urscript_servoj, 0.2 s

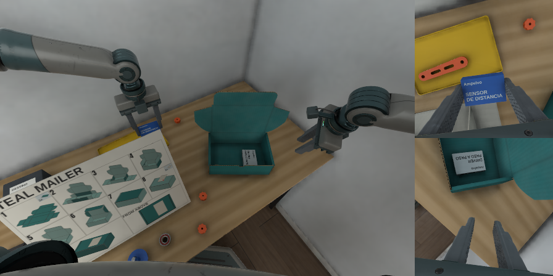R joints 85 63 -100 128 68 -68 -6, 526 -286 949, 25 12 -96, 94 -27 21, 35. L joints 102 46 -120 112 90 -67 96, 558 265 944, 0 1 -100, 53 -85 0, 73. Torso joints 770. Base. Head 5 53. Camera 130 6 1487, 59 5 -80, 9 -100 0
servoj([1.4849, 1.0983, -1.7375, 2.2297, 1.1898, -1.1901, -0.1120]) # right
rq_move(185) # right
servoj([1.7776, 0.8005, -2.0919, 1.9466, 1.5626, -1.1754, 1.6723]) # left
rq_move(109) # left
set_torso([0.770])
set_base([0.000, 0.000, 0.0000])
set_head([0.0889, 0.9267])

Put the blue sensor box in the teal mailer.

servoj([1.4850, 1.0988, -1.7375, 2.2294, 1.1902, -1.1892, -0.1128]) # right
servoj([1.8160, 0.6704, -2.0361, 2.0092, 1.6127, -1.2053, 1.7344]) # left
rq_move(121) # left
set_base([0.000, 0.000, -0.0002])
